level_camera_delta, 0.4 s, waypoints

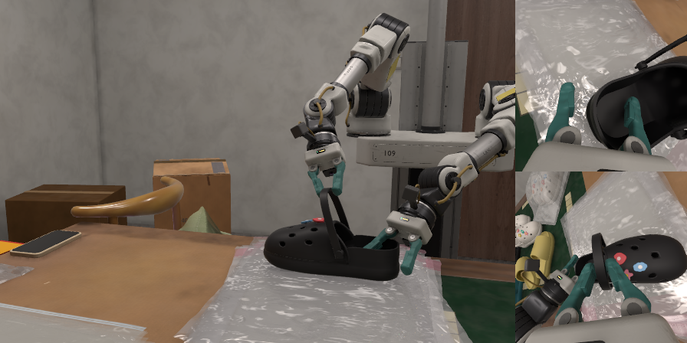R 137 205 935, 2 68 -73, -90 32 28, 13. L 231 315 851, -62 63 -46, -62 -4 78, 72. Camera 376, 0 18 98, 100 0 0

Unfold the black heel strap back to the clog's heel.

R539493488511499535488 L499510499498500497500
